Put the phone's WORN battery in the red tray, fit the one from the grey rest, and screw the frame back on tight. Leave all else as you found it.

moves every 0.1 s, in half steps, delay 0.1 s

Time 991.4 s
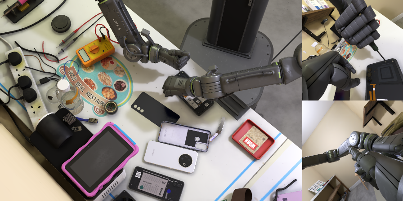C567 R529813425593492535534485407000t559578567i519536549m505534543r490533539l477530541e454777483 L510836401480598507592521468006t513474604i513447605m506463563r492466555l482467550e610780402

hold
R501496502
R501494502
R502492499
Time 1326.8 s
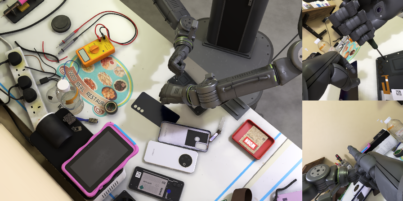C567 R525811403562492422422483439000t559578567i519535549m505534543r490533539l477530541e475804512 L507836394480598507592521468006t513474604i513447605m506463563r492466555l482467550e605778401

R510508544504370505500
R498508546504370505500
R490508550504368505500
R486510549505374507500
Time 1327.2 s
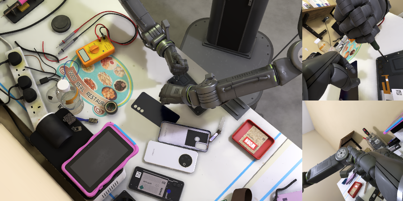C567 R529811412599492486484481403000t559578567i519535549m505534543r490533539l477530541e455781490 L507836394480598507592521468006t513474604i513447605m506463563r492466555l482467550e605778401

R487510536505408507500
R491508521503448507500
R498504510
R502502504
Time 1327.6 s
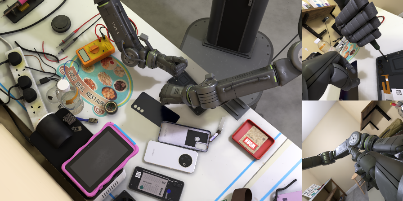C567 R526813419594494533532484407000t559578567i519535549m505534543r490533539l477530541e455776478 L507836394480598507592521468006t513474604i513447605m506463563r492466555l482467550e605778401

R503504501500498500500
R503504501
hold
hold
